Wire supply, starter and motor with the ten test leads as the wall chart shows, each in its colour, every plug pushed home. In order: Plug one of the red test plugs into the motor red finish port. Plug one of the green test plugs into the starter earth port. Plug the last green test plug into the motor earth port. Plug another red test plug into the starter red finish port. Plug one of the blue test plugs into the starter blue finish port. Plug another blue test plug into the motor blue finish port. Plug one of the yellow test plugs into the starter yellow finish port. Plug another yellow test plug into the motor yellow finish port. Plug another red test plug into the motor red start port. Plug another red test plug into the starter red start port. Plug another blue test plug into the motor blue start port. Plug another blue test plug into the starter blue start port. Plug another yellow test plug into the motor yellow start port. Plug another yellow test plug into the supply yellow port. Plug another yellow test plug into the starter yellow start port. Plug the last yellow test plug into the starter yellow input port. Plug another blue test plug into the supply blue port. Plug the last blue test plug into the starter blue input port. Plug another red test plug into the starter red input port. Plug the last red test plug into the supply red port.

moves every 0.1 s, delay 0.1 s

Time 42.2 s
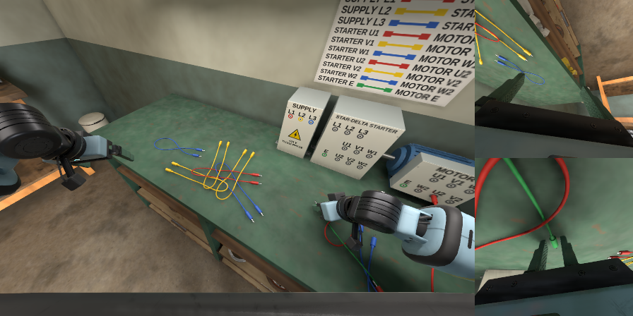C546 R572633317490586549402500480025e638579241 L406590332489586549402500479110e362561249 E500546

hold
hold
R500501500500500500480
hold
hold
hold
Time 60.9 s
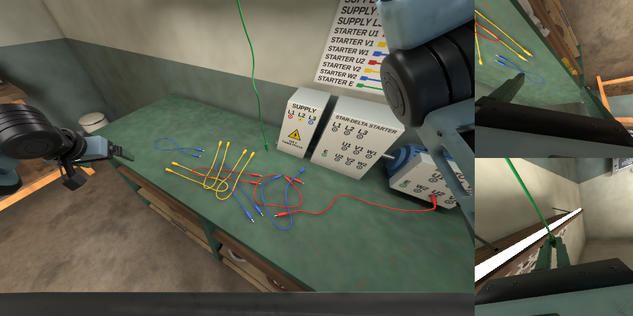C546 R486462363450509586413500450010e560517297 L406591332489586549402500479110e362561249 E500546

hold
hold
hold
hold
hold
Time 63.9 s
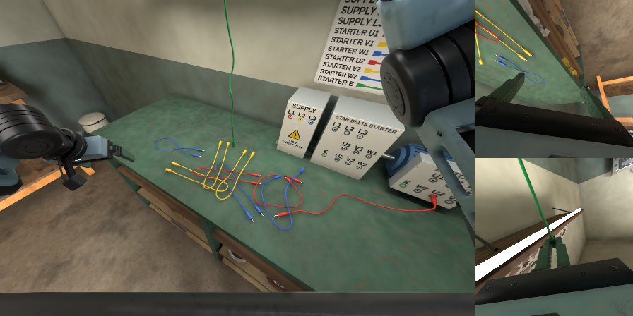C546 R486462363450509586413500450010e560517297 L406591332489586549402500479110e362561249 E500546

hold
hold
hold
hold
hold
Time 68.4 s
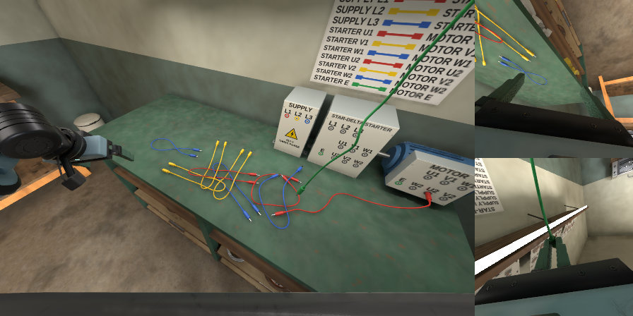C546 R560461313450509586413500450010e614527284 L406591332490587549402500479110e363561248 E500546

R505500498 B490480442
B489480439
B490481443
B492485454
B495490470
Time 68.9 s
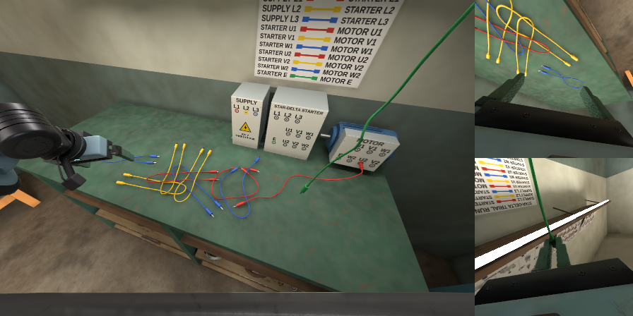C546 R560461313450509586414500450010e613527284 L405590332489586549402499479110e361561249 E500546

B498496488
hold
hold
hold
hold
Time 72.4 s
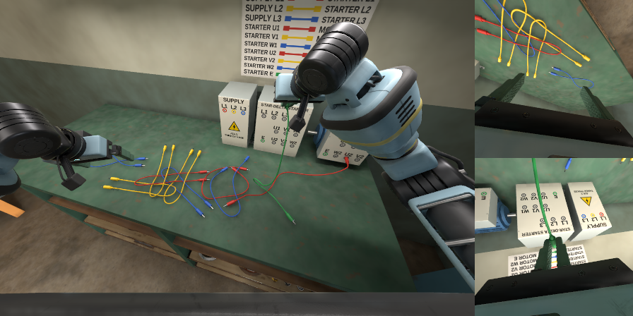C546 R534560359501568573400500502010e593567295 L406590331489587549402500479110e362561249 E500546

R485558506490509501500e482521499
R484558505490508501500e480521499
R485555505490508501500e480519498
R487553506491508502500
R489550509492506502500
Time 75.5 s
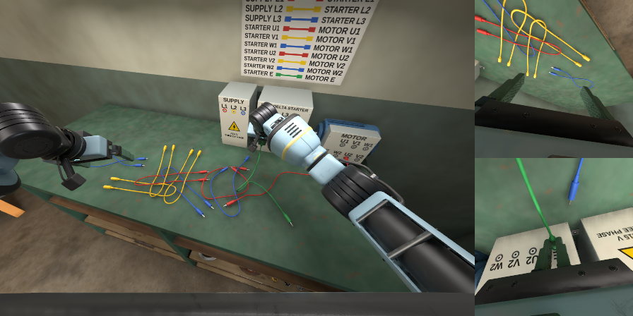C546 R527617386513587547403501525010e565578297 L406590332489586549402500479110e362561249 E500546

R502500506
R501499502
R500499498e507501499
R499499498e506500500
R499499498
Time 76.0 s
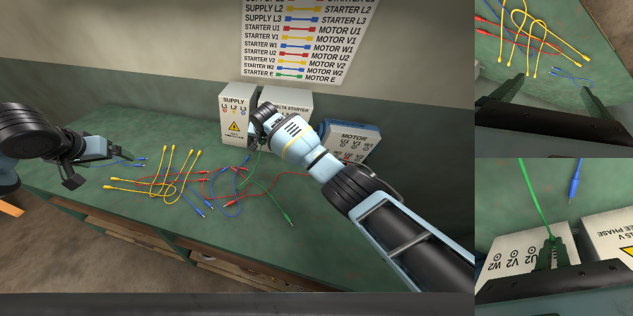C546 R527617386513587548403500525010e565578297 L406590332489587549402500479110e362561248 E500546

hold
hold
R500499502
R501499505
hold
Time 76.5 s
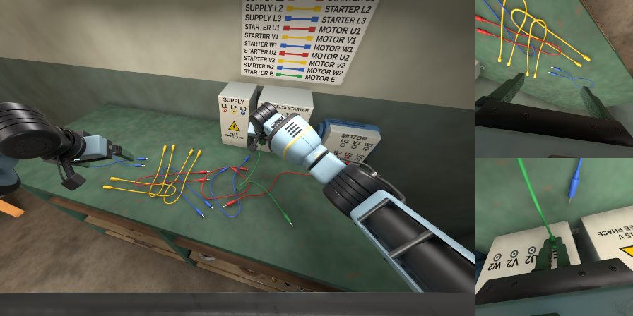C546 R527617387513587548403500525010e565577297 L406590332489586549402500479110e362561249 E500546

R501499505501500500515
R501499503501500500514
R500500497501500500508
R497495494
R497489489500499500500
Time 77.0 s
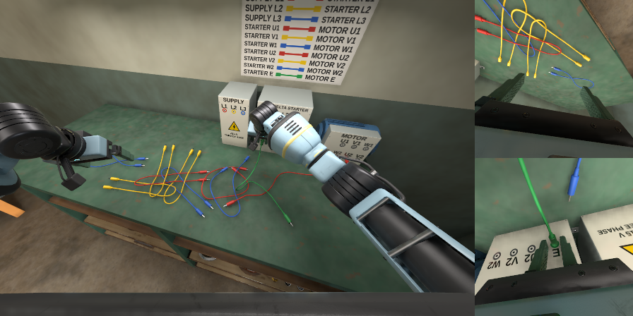C546 R527617387513587548403500525024e565577297 L406590331489586549402500479110e362561249 E500546

R497482481500491500500
R498481474500482500500
R500486472500474500500
R501493474500469500500
R502499477499468500500
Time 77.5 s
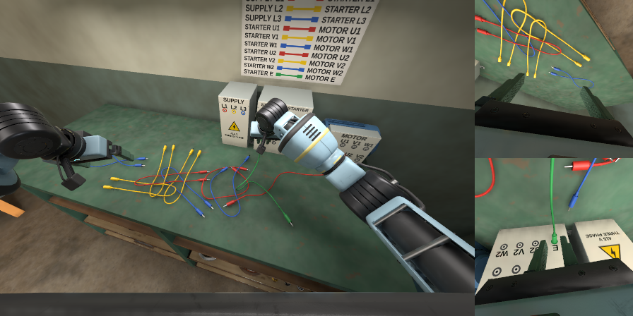C546 R526609376501586551400500502026e578581294 L406590332489586549402500479110e362561249 E500546

R502501478499467501500e534503488
R502503479500466501500
R503504478500466500500
R503503478499467500500
R503502479499467501500
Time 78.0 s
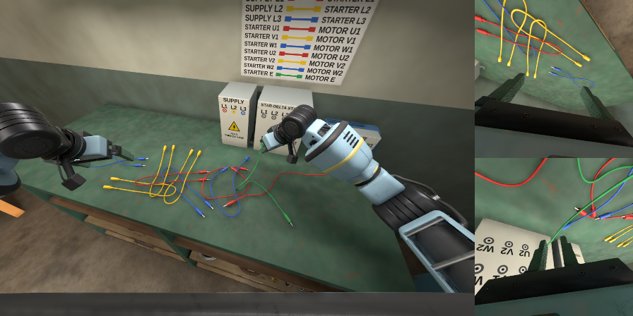C546 R527610364472587542417501444026e595584288 L406590332489586549402500479110e362561249 E500546

R503503479500467501500
R503503479500467501500
R503503478500466501500
R503503478500466500500
R504503478500467500500
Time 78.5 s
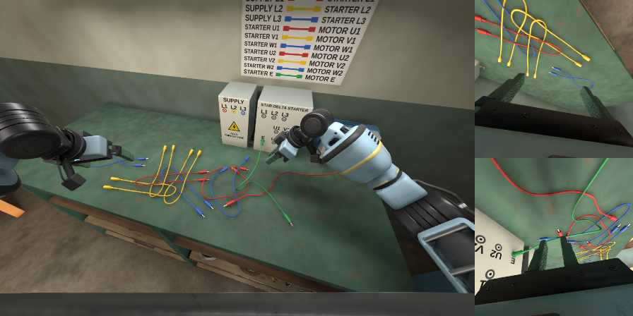C546 R529611353453586517465500406026e603583284 L406590332489586549402500479110e362561249 E500546

R505503479500467500500
R505503478500466500500
R504503478500467500500
R504503478500467501500
R505503478500466501500e494493507
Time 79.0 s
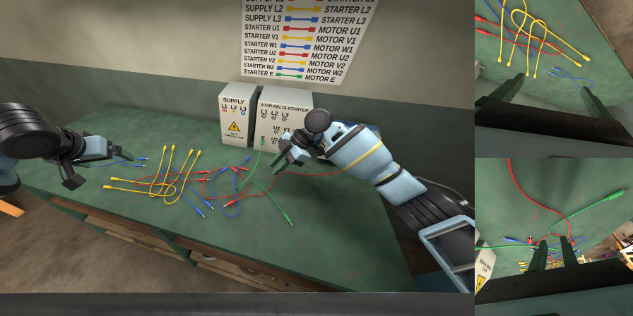C546 R532613339453587484533500405026e601582286 L406590332489586549402500479110e362561249 E500546

R505503479500467500500
R505503479500467500500
R505503478500467500500e496488508
R505503479500467500500e501478509
R506503480500468500500e501475509
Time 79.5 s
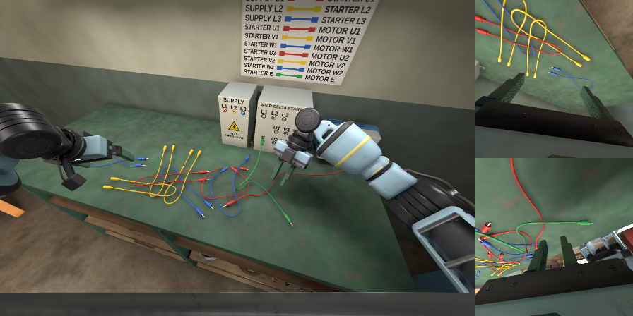C546 R535615329469587461578500438026e599578289 L406590331489587549402500479110e362561249 E500546

R506503480500468500500e499475509
R506503479500467501500e498474509
R505503479500467501500e497476508
R506504480500468500500e495480507
R506507480500468500500e494485506
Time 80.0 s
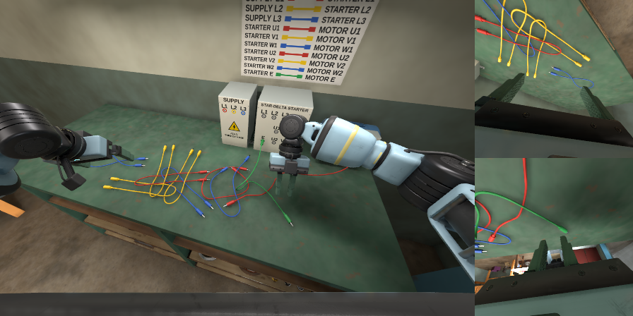C546 R538617317501587450600500501026e598562294 L406590331489587549402500479110e362561249 E500546

R505511482500471500500e494491504
R504514485500475500500e494492504
R503513491500484500500e495495503
R501511497500493500500
R500506499
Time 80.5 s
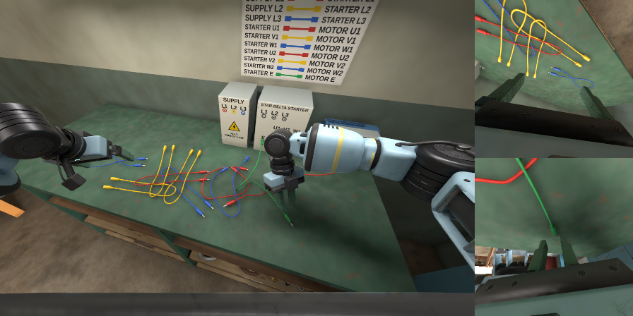C546 R541623309522587455591499543026e596559296 L406590331489587549402500479110e362561249 E500546

hold
hold
hold
hold
R501506499
R502512497
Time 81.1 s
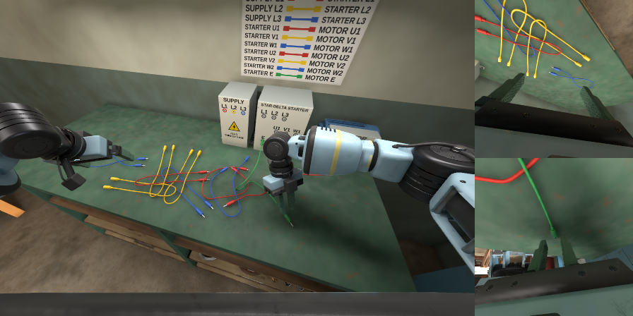C546 R541624309522587455590499544026e595560296 L406590332489586549402500479110e362561249 E500546

R502517495
R502518494500499501500
R502514495
R501509497500500500493
hold
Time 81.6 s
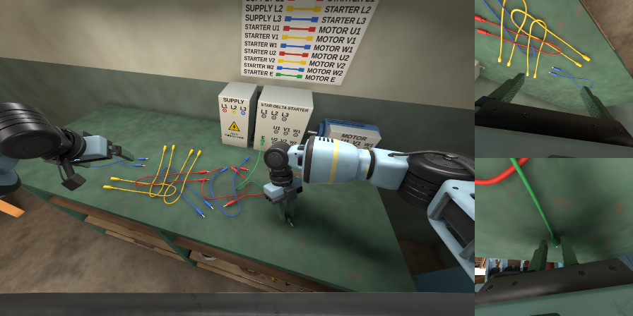C546 R542632307522587455589500545026e596564295 L406590331489587549402500479110e362561249 E500546

R500502499
hold
R501500500500500500481
hold
R500500500
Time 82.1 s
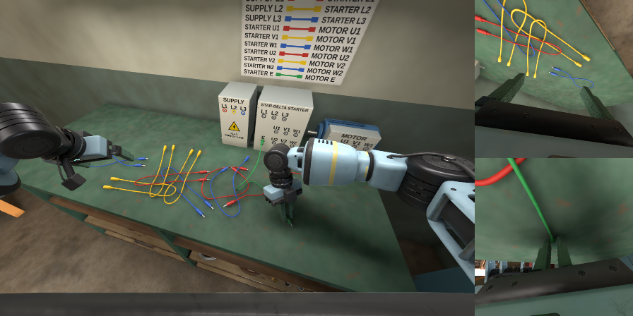C546 R542633306522587455590500544011e596565294 L406590332489586549402500479110e362561249 E500546

hold
R500499500
R500492500
R500483500
R500470500e504482502
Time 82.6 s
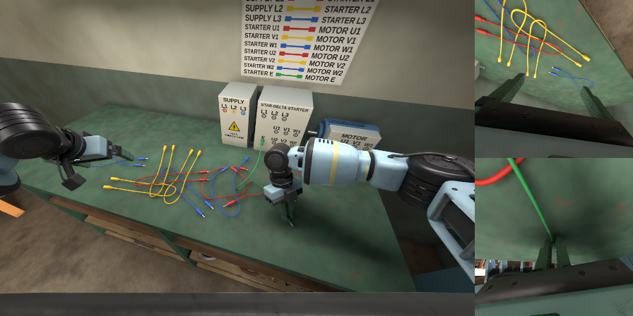C546 R542632306522587455590500544010e596564294 L406590331489587549402500479110e362561249 E500546

R500459501e505477502
R502455502500505500500e508475500
R503457503499511500500e510470498
R507469507499521500500e515476494
R510482511499530500500e521488490
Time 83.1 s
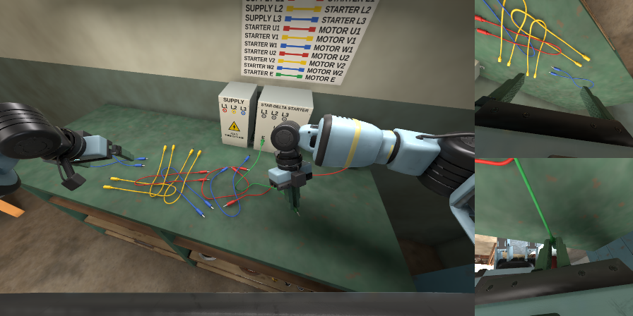C546 R543612307519587454593500537010e600552295 L406590332489586549402500479110e362561249 E500546

R512493511499534500500e524498487
R512497512500534500500e525500485
R512499513500535499500
R512502513500534499500
R512502513500534500500
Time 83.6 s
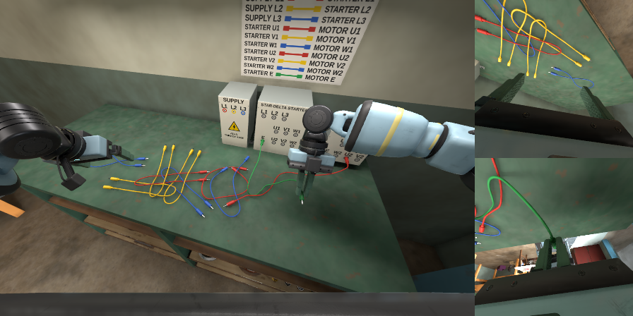C546 R550607314486587452595499470010e615549286 L406590331489586549402500479110e362561249 E500546

R512502513500534500500
R512502512500534500500
R512502513500534500500
R513502514500535500500
R513502514500535500500
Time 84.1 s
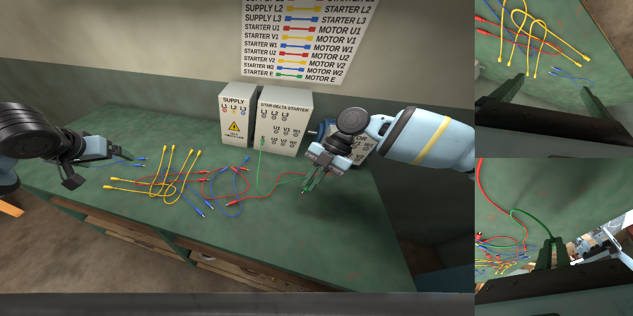C546 R556608321459587471558500419010e627551274 L406590331489586549402500479110e362561249 E500546

R513502514500535499500e518497478
R513502513500534499500e516495479
R513502514500534500500e514496480
R514502514499535500500
R514502513499535500500
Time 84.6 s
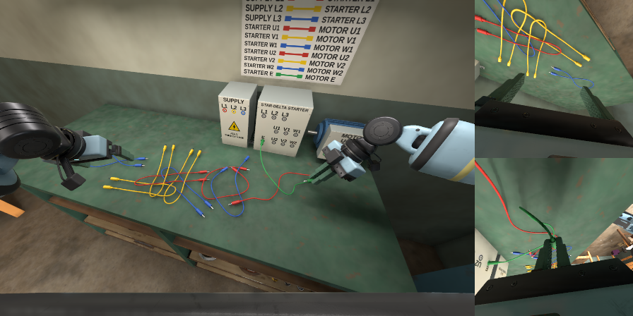C546 R563609329450587502496500400010e636550263 L406590332489586549402500479110e362561249 E500546

R514502513500534500500
R515502514500535500500
R515502514500535500500
R515503514499535499500e503495495
R515503513499534499500e501495499
